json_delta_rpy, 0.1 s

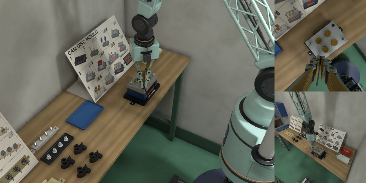R 588 -10 128, -1 0 -100, -72 -69 0, 4. Camera 54 994 1122, 36 -64 -68, -87 -50 1

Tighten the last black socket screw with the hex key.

{"arm": {"position": {"x": -0.1, "y": 0.1, "z": 0.0}, "grip": 0.00}}
